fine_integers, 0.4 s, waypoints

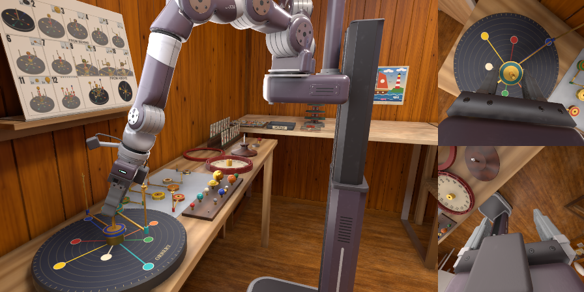R 177 -446 298, 0 0 -100, -47 -88 0, 94. L 406 561 131, 38 16 -91, 39 -92 0, 48. Base. Camera -37 1040 426, 33 -91 -24, -94 -34 0
17701,-44560,29753,-30466,7656,17,9400,40613,56056,13116,-29332,-5865,-6255,4815,0,0,0

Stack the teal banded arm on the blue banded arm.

17717,-44604,29731,-30461,7657,-45,9400,40613,56056,8516,-29337,-5868,-6219,3769,22,-8,1
